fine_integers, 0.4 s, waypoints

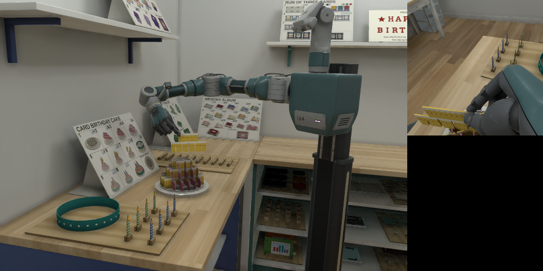R 435 -361 225, -53 44 -72, 67 74 -3, 0, tips 16 41 125, 17 54 126, 6 44 68, -10 41 61, -22 40 55. Base. Camera 1180 802 504, -59 -78 -20, -80 60 2
43455,-36099,22548,-8725,-22389,-3110,0,1573,4077,12459,1674,5360,12609,642,4405,6790,-1026,4073,6118,-2159,4016,5543,0,0,0

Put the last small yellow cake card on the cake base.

47540,-30929,23127,-5421,-23123,-2007,19,1702,4654,12277,1761,4732,12412,637,4404,6868,-1044,4094,6092,-2121,4012,5539,-3,-3,-2
